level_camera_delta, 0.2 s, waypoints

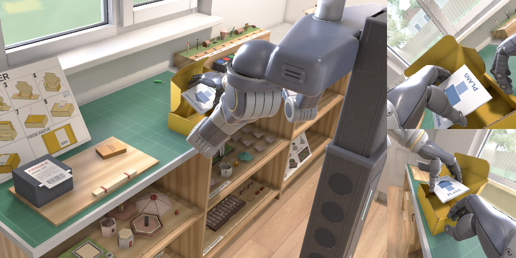R 185 741 1510, -31 87 -39, -91 -39 -14, 15, tips 15 32 124, 21 62 125, 4 62 125, -12 63 122, -27 65 109. L 82 689 1436, -36 88 30, 67 47 -57, 96, tips 16 14 123, 21 -103 125, 4 -103 126, -12 -101 122, -28 -97 106. Base. Camera 1572, 3 50 86, 100 -6 0

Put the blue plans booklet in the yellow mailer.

R501510500500501498497t500500500i499494498m500500499r500500500l500500500 L500540500500500500490t500484504i499513503m500501499r500501500l500498500 B500500500
